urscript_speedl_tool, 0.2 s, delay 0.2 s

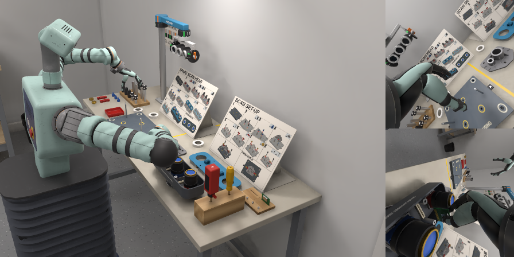R -87 819 1370, 51 81 29, -49 0 87, 0, tips 13 31 105, 13 50 105, 5 37 54. L -302 665 1735, 0 100 0, -91 0 -42, 71, tips 13 3 105, 18 -81 106, 3 -82 105. Base. Camera 1746, 1 46 89, 100 -1 0

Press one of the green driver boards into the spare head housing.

speedl(in_tool([0.055, 0.001, 0.058, 0.00, -0.36, 0.00]), a=5) # right
rq_move(255) # right
set_thumb([0.000, 0.000, 0.000]) # right
set_index([0.000, 0.000, 0.000]) # right
set_middle([0.000, 0.000, 0.000]) # right
speedl(in_tool([0.000, 0.000, 0.000, 0.00, 0.00, 0.00]), a=5) # left
rq_move(29) # left
set_thumb([0.000, 0.000, 0.000]) # left
set_index([0.000, 0.000, 0.000]) # left
set_middle([0.000, 0.000, 0.000]) # left
set_base([0.000, 0.000, 0.00])
